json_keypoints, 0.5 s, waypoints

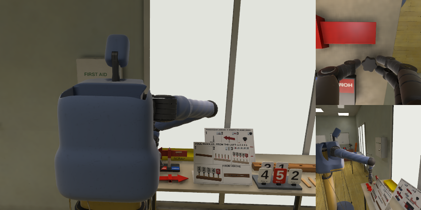R 627 -156 29, 0 0 -100, -1 100 0, 38, tips 0 -31 176, 15 30 178, -15 29 178. Base. Camera -1218 -273 1040, 97 5 -25, 5 -100 1
{"arm": {"points": [627.3, -156.3, 149.0, 627.6, -184.8, 28.9, 627.3, -126.8, 29.1], "thumb": [0.0, -31.1, 176.4], "index": [15.2, 29.6, 178.0], "middle": [-15.2, 29.2, 177.7]}, "base": [0.0, 0.0, 0.000]}

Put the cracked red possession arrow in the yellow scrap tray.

{"arm": {"points": [627.3, -156.3, 149.0, 627.7, -201.8, 28.9, 627.2, -109.8, 29.2], "thumb": [0.0, -48.1, 176.4], "index": [15.2, 46.8, 178.0], "middle": [-15.2, 46.4, 177.7]}}
